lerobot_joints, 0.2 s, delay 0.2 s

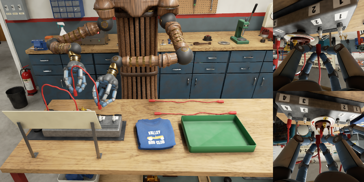R joints 87 72 -93 135 38 -58 1, 697 -353 236, 80 13 -58, 29 76 58, 17, tips 0 -26 179, 25 0 179, 7 10 175, -15 -7 177. L joints 13 75 -97 107 16 -75 38, 757 -203 181, 79 -30 -54, -10 80 -59, 18, tips 0 25 178, 25 1 179, 7 -12 175, -13 6 174. Torso joints 358. Base. Camera 1666 50 787, -86 -4 -51, -3 100 -3
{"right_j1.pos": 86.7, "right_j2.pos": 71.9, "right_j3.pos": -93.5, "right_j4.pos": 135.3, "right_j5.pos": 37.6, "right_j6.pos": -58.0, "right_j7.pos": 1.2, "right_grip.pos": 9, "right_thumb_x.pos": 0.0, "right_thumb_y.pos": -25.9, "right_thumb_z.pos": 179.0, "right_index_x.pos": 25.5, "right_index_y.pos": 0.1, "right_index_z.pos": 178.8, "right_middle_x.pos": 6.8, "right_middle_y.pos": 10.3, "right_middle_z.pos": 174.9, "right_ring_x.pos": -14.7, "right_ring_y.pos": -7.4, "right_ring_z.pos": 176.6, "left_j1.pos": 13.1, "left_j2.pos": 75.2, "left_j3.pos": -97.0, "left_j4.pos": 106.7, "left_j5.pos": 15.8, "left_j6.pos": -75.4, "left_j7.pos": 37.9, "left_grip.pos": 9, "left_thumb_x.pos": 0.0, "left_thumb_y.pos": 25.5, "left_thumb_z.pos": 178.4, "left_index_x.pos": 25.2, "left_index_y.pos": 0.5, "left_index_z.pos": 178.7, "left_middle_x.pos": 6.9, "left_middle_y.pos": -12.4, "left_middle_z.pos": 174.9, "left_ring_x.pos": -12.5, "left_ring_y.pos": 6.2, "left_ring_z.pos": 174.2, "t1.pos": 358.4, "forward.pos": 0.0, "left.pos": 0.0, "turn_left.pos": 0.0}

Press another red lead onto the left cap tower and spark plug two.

{"right_j1.pos": 83.9, "right_j2.pos": 71.0, "right_j3.pos": -92.9, "right_j4.pos": 132.0, "right_j5.pos": 35.9, "right_j6.pos": -57.4, "right_j7.pos": 1.4, "right_grip.pos": 1, "right_thumb_x.pos": 0.0, "right_thumb_y.pos": -26.1, "right_thumb_z.pos": 179.1, "right_index_x.pos": 25.8, "right_index_y.pos": 0.1, "right_index_z.pos": 178.9, "right_middle_x.pos": -3.2, "right_middle_y.pos": -2.9, "right_middle_z.pos": 166.8, "right_ring_x.pos": 1.7, "right_ring_y.pos": 1.7, "right_ring_z.pos": 167.2, "left_j1.pos": 12.8, "left_j2.pos": 75.2, "left_j3.pos": -96.8, "left_j4.pos": 103.1, "left_j5.pos": 15.2, "left_j6.pos": -72.1, "left_j7.pos": 37.5, "left_grip.pos": 2, "left_thumb_x.pos": 0.0, "left_thumb_y.pos": 25.6, "left_thumb_z.pos": 178.5, "left_index_x.pos": 25.5, "left_index_y.pos": 0.4, "left_index_z.pos": 178.9, "left_middle_x.pos": -5.7, "left_middle_y.pos": 4.1, "left_middle_z.pos": 163.6, "left_ring_x.pos": 5.9, "left_ring_y.pos": -7.4, "left_ring_z.pos": 161.0, "t1.pos": 357.7, "forward.pos": 0.0, "left.pos": 0.2, "turn_left.pos": 0.0}
